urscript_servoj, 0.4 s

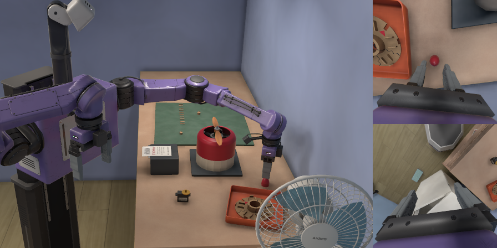R joints 152 53 63 116 -7 -121 98, 375 -199 1137, 0 0 -100, 0 100 0, 94. L joints 89 56 83 61 -56 -100 55, 590 470 861, 0 0 -100, -33 94 0, 42. Torso joints 700. Base. Camera 1163 -921 1803, -50 74 -45, 82 58 3
servoj([2.6488, 0.9245, 1.0909, 2.0178, -0.1282, -2.1102, 1.7086]) # right
rq_move(0) # right
servoj([1.5598, 0.9751, 1.4405, 1.0671, -0.9729, -1.7419, 0.9643]) # left
rq_move(140) # left
set_torso([0.700])
set_base([0.000, 0.000, 0.0000])

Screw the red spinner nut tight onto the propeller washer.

servoj([2.6483, 0.9237, 1.0910, 2.0170, -0.1282, -2.1100, 1.7084]) # right
servoj([1.5090, 0.9543, 1.4217, 1.0370, -1.0011, -1.6561, 0.9163]) # left
set_base([0.000, 0.000, 0.0002])
